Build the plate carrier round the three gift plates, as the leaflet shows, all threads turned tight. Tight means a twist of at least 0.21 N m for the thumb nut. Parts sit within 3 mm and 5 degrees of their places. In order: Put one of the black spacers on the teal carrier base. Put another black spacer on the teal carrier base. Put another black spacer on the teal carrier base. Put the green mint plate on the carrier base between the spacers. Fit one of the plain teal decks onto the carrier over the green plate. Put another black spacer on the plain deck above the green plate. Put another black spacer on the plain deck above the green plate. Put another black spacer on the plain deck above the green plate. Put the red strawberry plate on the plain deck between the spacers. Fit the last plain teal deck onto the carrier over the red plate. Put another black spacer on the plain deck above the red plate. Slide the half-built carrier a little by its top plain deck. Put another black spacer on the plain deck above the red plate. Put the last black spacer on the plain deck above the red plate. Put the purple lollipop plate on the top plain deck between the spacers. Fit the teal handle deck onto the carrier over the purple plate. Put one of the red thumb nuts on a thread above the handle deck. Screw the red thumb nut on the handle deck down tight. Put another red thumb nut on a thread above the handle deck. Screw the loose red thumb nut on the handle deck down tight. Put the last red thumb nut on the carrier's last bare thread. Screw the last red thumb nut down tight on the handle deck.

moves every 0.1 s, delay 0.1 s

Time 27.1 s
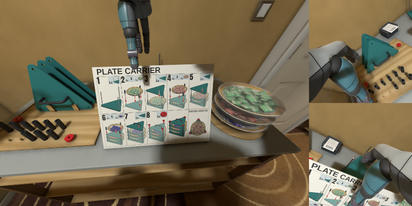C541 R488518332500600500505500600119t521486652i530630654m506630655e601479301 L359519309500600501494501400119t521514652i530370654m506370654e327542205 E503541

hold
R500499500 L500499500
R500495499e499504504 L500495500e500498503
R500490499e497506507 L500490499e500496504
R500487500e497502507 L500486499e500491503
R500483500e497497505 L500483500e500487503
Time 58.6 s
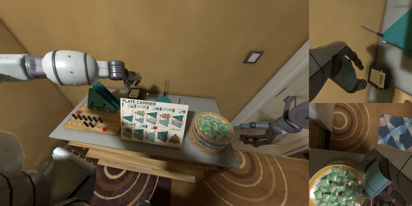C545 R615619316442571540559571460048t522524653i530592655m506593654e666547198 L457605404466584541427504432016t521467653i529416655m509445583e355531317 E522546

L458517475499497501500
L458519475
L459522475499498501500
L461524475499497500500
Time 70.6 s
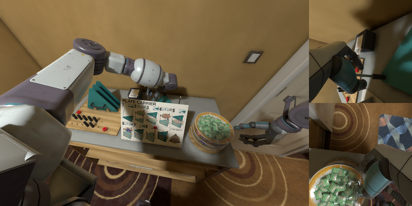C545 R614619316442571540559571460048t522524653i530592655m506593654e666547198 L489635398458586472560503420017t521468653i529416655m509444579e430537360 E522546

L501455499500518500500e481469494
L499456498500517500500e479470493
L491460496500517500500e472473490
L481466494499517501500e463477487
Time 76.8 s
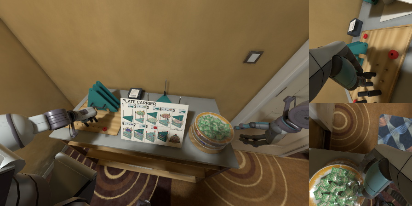C545 R615619316442571540559571460048t522524653i530592655m506593654e666547198 L388640358459585532440501420002t521459653i524427655m508446582e329548237 E522546

L534462521499489501500m500499498e502503546
L534462520500489500500e504499550
L534461520500489500500t502490498m500498498e506495555
L533462519500489501500e509490560
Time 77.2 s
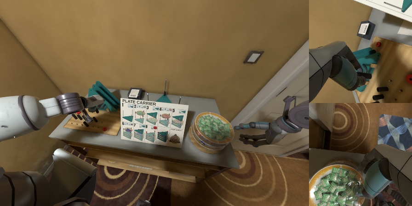C546 R614619316442571540559571460048t522524653i530592655m506593654e666547198 L403623366454586524454501411002t521459653i524427655m508445580e330549254 E522546

L533463520500489501500e513486563
L534462521500489501500e517482564
L534463520500489501500
L535462520500489501500
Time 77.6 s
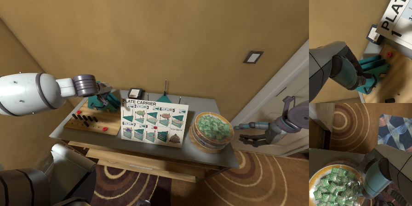C545 R615619316442571540559570460048t522524653i530592655m506593654e666547198 L417607374451586516469501405003t521459653i524427655m508444578e335544280 E522546

L536464519500490501500
L539466519500490501500
L542470518500490501500
L545474517500490501500
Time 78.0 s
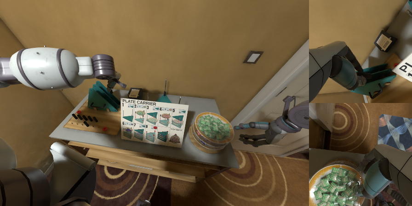C545 R615619316442571540559570460048t522524653i530592655m506593654e666547198 L433591382449585509484501401003t521459653i524427655m508444578e347532306 E522546

L547478515500491500500
L549482512500492500500e550472547
L551487510500493501500e552474544
L552493508500495501500e554481540
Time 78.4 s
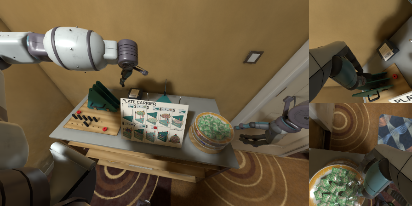C546 R615619316442571540559570460048t522524653i530592655m506593654e666547198 L453583387448585502498501400003t521459653i524427655m508444578e367520328 E522546

L553498506500496500500e553487535
L553503504500496500500e554491532
L552506502500497500500e553494528
L552511500e555490524
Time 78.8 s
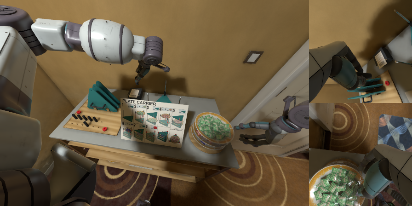C545 R614619316442571540559570460048t522524653i530592655m506593654e666547198 L476582390448585498504501400003t521459653i524427655m508444578e391513345 E522546

L551513499500499500500e556486520
L551514498e555493517
L551514498501499499500e554499515
L550515498501499499500e557492511
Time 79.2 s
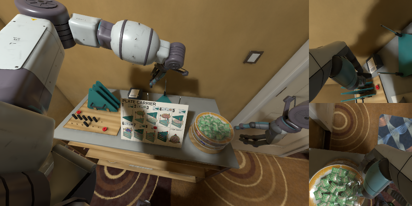C545 R614619316442571540559571460048t522524653i530592655m506593654e666547198 L499588389447585497506500400003t521459653i524427655m508444578e415510354 E522546

L549517498e557494508
L551513499e554502506
L551514498500499499500e552510505
L550517498e552514504
